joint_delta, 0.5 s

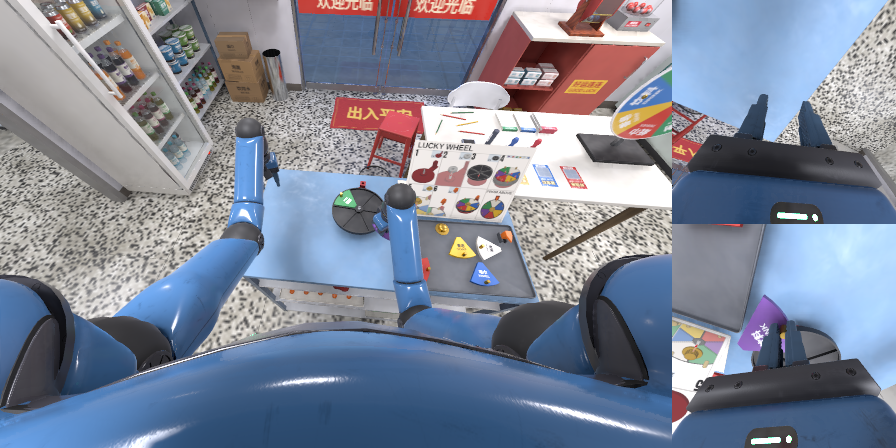R joints -6 6 115 -1 -115 -22, 467 -180 117, 11 0 -99, -46 89 -5, 11. L joints 1 40 71 0 -111 12, 652 224 165, 0 0 -100, -23 97 0, 44. Torso joints 750. Base. Camera 97 -2 809, 50 -2 -87, -3 -100 0

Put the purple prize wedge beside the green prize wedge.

R376684238508517819489 L500500501500500500500 B500500500
